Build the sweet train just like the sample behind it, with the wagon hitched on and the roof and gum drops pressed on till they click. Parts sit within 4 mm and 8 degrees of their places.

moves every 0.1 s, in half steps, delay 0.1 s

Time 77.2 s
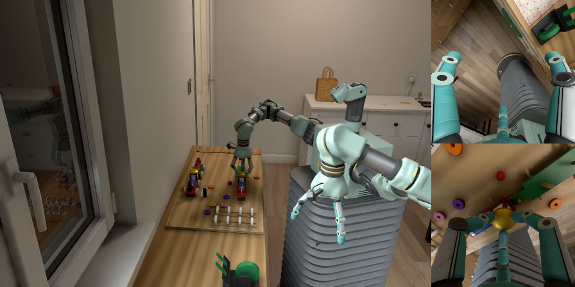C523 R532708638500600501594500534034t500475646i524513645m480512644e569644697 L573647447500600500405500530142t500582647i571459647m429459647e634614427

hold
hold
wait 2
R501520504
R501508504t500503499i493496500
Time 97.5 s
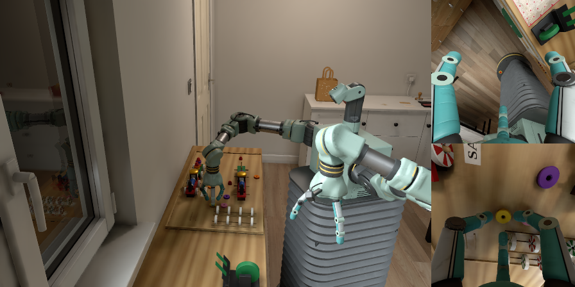C523 R495725597500600500588500453041t500472646i525514646m475515646e530648656 L572647448500600500405500530142t500582647i571459647m429459647e634615427

Ri496498500m504498500
Rt500504500i496498500m504498500
Rt500504500i496498500m504498500
Rt500504500i496498500m504498500
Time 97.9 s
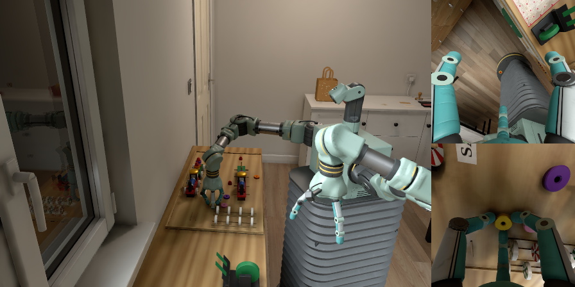C523 R495729597500600500588500453031t500477646i521512646m479512646e530651655 L572647448500600500405500530142t500582647i571459647m429459647e634615427

R502494502t500501500i497498499m502498499
R501468504t500505497i492496496m507495496
R507436509t500509496i487493494m512493494
R518410531t500510496i488493494m512493494
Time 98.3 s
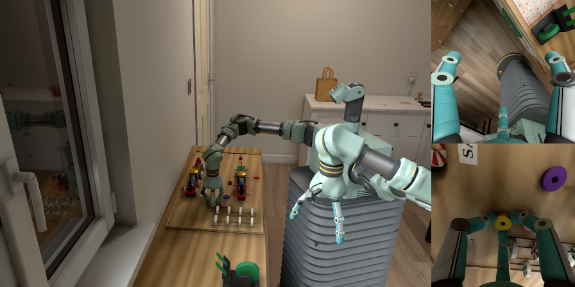C523 R495726597500600500588500453027t500478646i519511646m481511646e530650656 L572647448500600500405500530142t500582647i571459647m429459647e634615427

R537406557500502500500
R555422592e554454583
R568444615
R576460630500502498500
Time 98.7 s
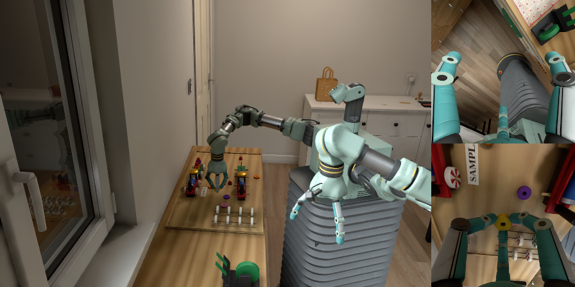C523 R501711608499600500588501452026t500479646i518510646m481511646e536641666 L572647447500600500405500530142t500582647i571459647m429459647e634615427

R580464633
R580464633500502498500
R578466631
R578466631
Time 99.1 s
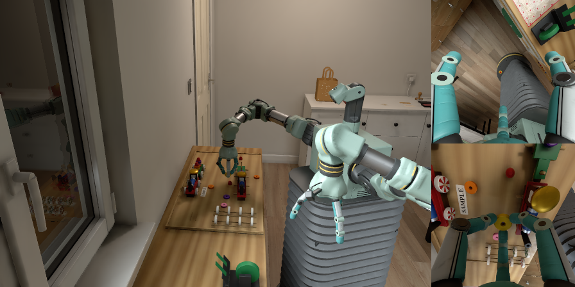C523 R515705632500600500587500451026t500479646i518510646m481511646e555640687 L572647448500600500405500530142t500582647i571459647m429459647e634615427

R579468629500502500500
R575482624
R569502611
R547532578502502498500
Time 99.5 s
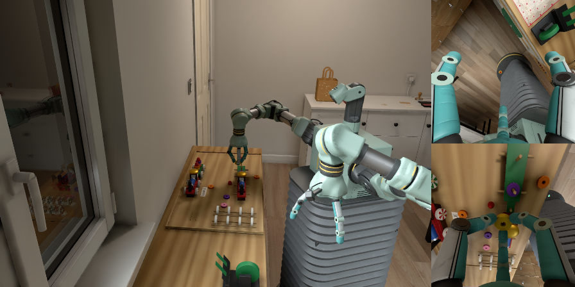C523 R530701657499600499587500450026t500479646i518510646m481511646e584649704 L572647448500600500405500530142t500582647i571459647m429459647e634615427

R525552541
R508546513
hold
hold
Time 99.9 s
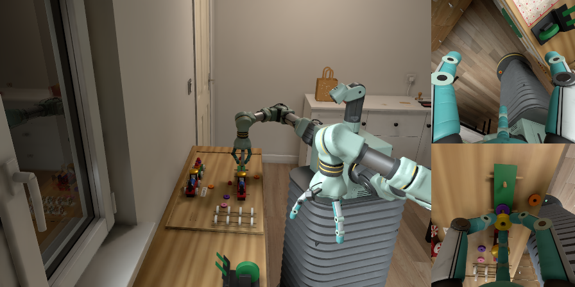C523 R533708663500600500586500450026t500479646i518510646m481511646e590652705 L572647448500600500405500530142t500582647i571459647m429459647e634615427

hold
hold
R502508502
R502520502500498500500
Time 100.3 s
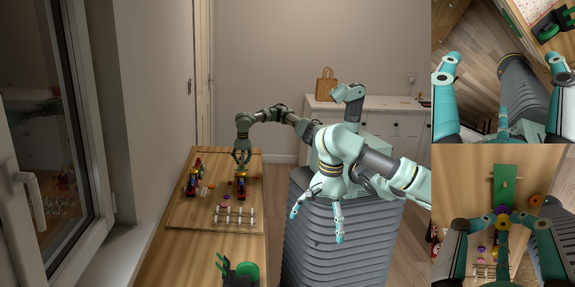C523 R533708663500600500586500450026t500479646i518510646m481511646e590652705 L572647448500600500405500530142t500582647i571459647m429459647e634615427

R502538500
R502546500t500506497i491495496m509495496
R502538500t500502499i497498499m503498499
R502520500t500499500i501500500m499500500
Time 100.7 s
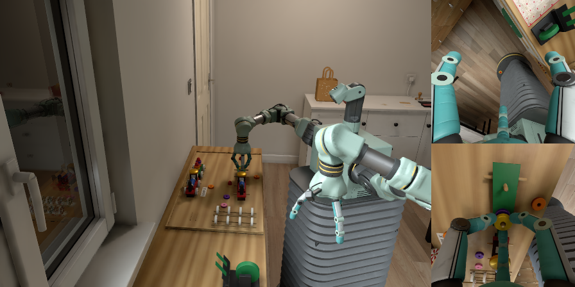C523 R533716663500600500587500451027t500479646i518510646m481511646e590653705 L572647448500600500405500530142t500582647i571459647m429459647e634615427

Rt500498500i502501500m498501500
Rt500497500i503502500m497502500
Rt500496500i503502500m496502500
Ri503502500m497502500
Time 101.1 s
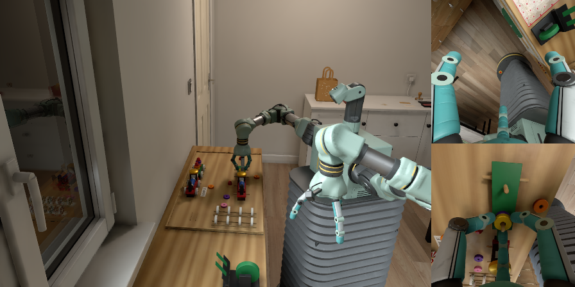C523 R533717663500600500587500451033t500476646i521512646m479512646e590653705 L572647448500600500405500530142t500582647i571459647m429459647e634615427

Rt500497500i503502500
R502492500m498501500
R502470500t500498501m499501501
R498444498m499501501
R477434487500502500500i501501500
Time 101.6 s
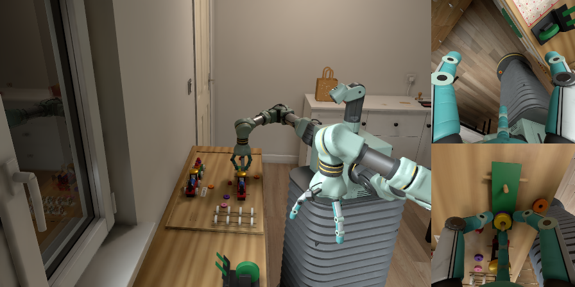C523 R533716663500600500587500450040t500472646i524514646m476514646e590653705 L572647448500600500405500530142t500582647i571459647m429459647e634615427

R453442472500506500500
R421476454500508500500
R398512443500510500500e385452449
R387538436500512500500
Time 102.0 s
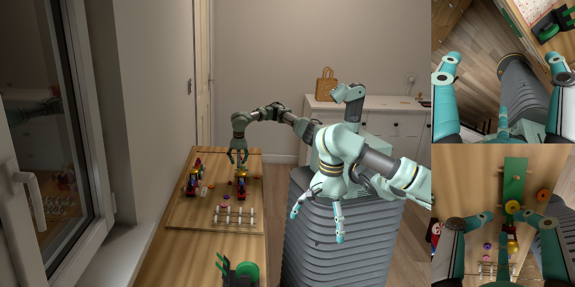C523 R524707657500600500585500448042t500471647i525514646m475515647e576647700 L572647448500600500405500530142t500582647i571459647m429459647e634614427

R383544435502514502500
R385546435500512502500
R389544438500512502500
R413546451
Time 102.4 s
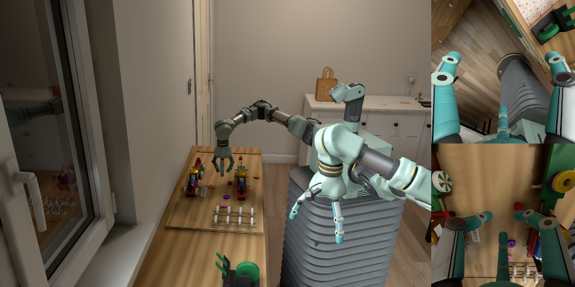C523 R505714647501600501581500442042t500471647i525515646m475515647e559643690 L572647448500600500405500530142t500582647i571459647m429459647e634614427

R444546467500506502500
R474532485
R493514495
hold
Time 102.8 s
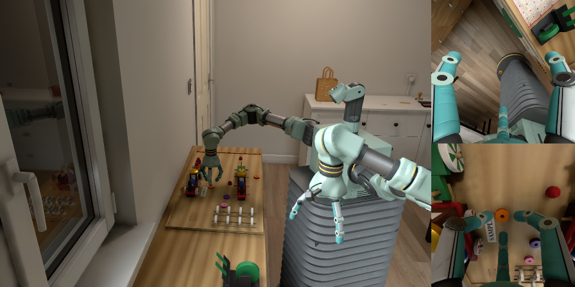C523 R492722640501600500579500438042t500471647i525515646m475515647e547645680 L572647448500600500405500530142t500582647i571459647m429459647e634615427

hold
hold
R500520500
R500538500t500505500i497498501m504498500
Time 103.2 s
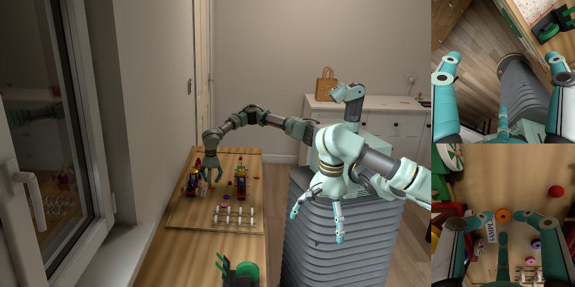C523 R492723640500600500579500438042t500471647i525515646m475515647e547645680 L572647448500600500405500530142t500582647i571459647m429459647e634615427

R502538500t500506500m505497500
Rt500506500i496498500
R502504500t500505500i495497500m505497500
R502498500t500501499i498499499m501499499
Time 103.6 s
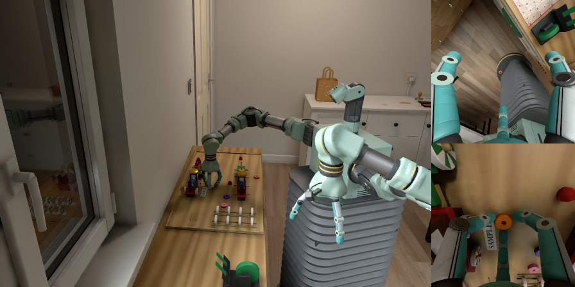C523 R492729640500600500579500438033t500477647i523513647m479512647e546648680 L572647448500600500405500530142t500582647i571459647m429459647e634615427

Rt500505498i493496497m506496497
R502492500t500509496i489494495m511494495
R502468500t500512496i486492494m514492494
R504438502
